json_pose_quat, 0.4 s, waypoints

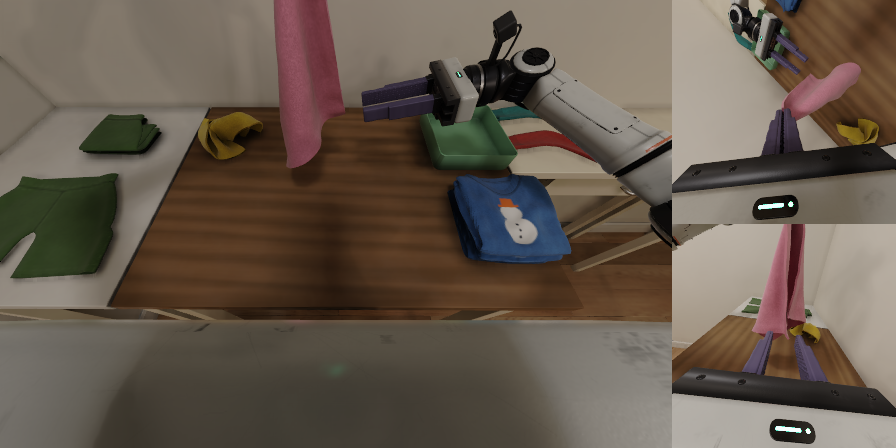R 549 -61 181, 1 98 -20, 100 -1 0, 41. L 514 54 409, 55 -39 -74, -49 57 -66, 3. Base. Head 0 58. Camera 139 0 423, 53 0 -85, 0 -100 0
{"right": {"position": [0.549, -0.061, 0.181], "rotation": [0.446, -0.549, -0.546, -0.448], "gripper": 0.041}, "left": {"position": [0.514, 0.054, 0.409], "rotation": [0.194, -0.353, 0.864, -0.303], "gripper": 0.003}, "base": [0.000, 0.000, 0.000], "head": [0.002, 1.018]}

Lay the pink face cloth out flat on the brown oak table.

{"right": {"position": [0.551, -0.011, 0.168], "gripper": 0.038}, "left": {"rotation": [0.194, -0.353, 0.863, -0.304], "gripper": 0.000}}
